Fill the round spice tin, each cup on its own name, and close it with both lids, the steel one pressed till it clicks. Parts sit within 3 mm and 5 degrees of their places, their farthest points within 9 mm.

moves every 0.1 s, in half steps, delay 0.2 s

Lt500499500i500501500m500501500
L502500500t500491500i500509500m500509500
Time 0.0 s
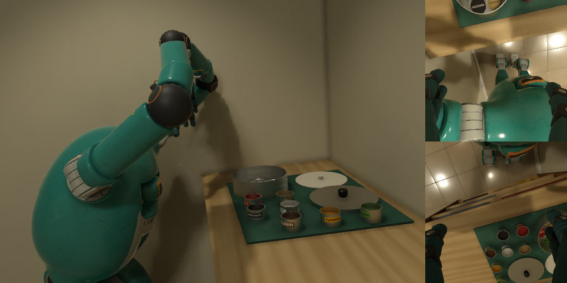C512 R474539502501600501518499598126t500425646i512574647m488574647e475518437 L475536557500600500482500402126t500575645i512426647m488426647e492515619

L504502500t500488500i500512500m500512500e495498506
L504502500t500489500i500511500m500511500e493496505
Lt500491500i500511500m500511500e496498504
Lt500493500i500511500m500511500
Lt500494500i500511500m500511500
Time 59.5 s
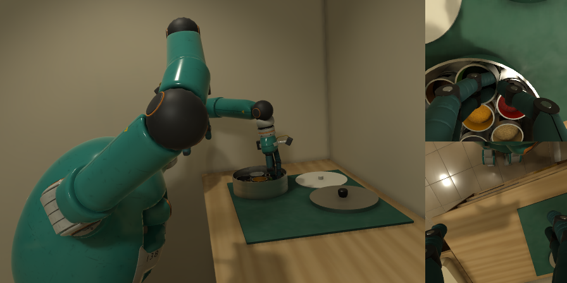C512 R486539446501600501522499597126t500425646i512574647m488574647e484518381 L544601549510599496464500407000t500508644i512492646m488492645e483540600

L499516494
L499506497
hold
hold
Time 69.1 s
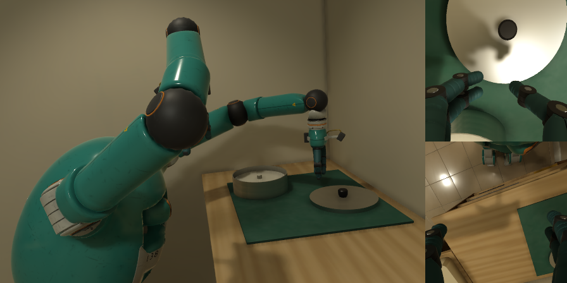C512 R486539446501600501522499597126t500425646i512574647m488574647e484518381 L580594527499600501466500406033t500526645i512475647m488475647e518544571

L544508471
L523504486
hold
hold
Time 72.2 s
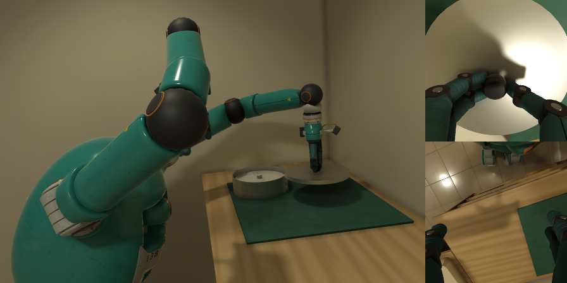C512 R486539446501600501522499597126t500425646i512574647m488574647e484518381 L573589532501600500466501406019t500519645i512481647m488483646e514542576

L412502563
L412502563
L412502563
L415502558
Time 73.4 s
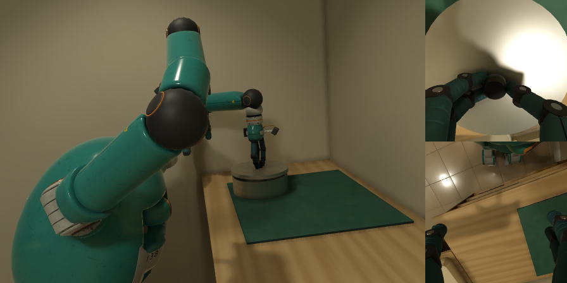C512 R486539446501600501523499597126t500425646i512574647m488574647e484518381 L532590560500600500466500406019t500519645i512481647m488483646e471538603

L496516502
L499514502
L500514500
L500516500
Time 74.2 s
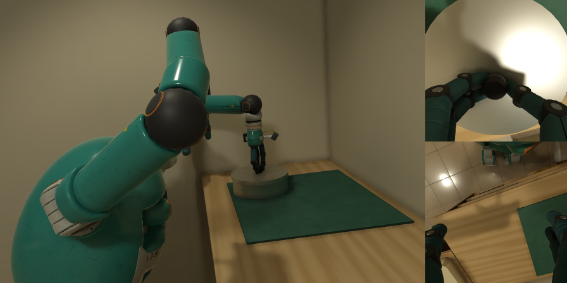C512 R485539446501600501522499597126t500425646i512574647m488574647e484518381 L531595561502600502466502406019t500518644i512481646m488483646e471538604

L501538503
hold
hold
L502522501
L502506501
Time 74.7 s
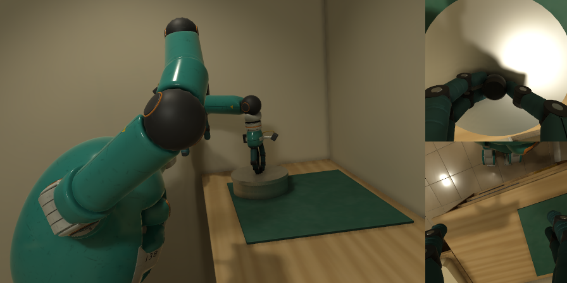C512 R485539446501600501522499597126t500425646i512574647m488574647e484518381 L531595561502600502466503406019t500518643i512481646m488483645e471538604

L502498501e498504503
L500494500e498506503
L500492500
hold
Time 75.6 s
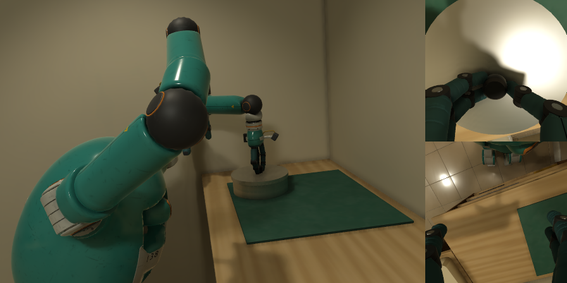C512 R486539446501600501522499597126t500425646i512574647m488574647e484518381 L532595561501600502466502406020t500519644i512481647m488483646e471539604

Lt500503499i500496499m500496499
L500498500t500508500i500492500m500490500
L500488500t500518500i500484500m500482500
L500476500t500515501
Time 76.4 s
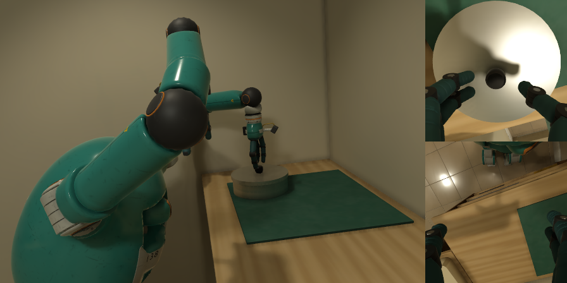C512 R486539446501600501522499597126t500425646i512574647m488574647e484518381 L532586561501600502466502406057t500538645i512463647m488464646e471539604

L492428483500500500500
L492448486
L495472492
hold
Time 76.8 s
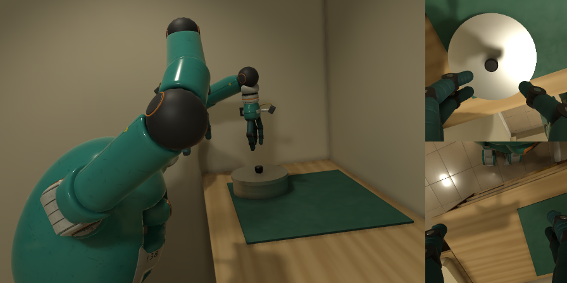C512 R486539446501600501522499597126t500425646i512574647m488574647e484518381 L530569558502600501466502406059t500539645i512463647m488463646e475538602

hold
hold
hold
hold
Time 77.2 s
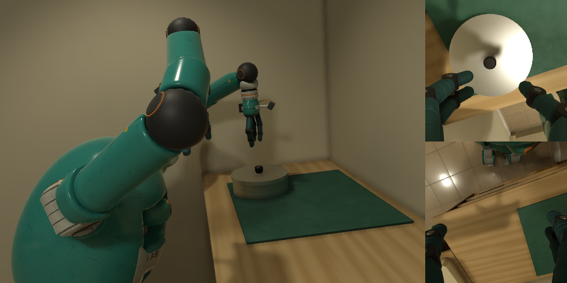C512 R486539446501600501522499597126t500425646i512574647m488574647e484518381 L530567557501600502466502406059t500539645i512463647m488463646e477537601

hold
hold
hold
hold
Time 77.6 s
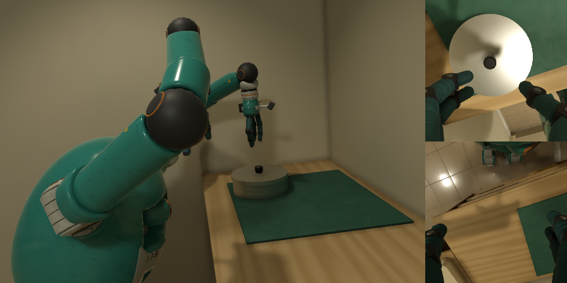C512 R486539446501600501522499597126t500425646i512574647m488574647e484518381 L530567557501600502466502406059t500539645i512463647m488463646e477537601

hold
hold
hold
hold
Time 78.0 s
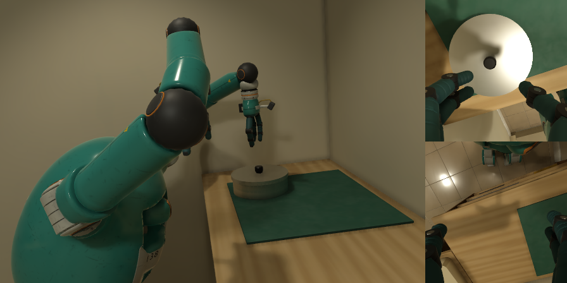C512 R486539446501600501522499597126t500425646i512574647m488574647e484518381 L530567558501600502466502406059t500539645i512463647m488463646e477537601

done
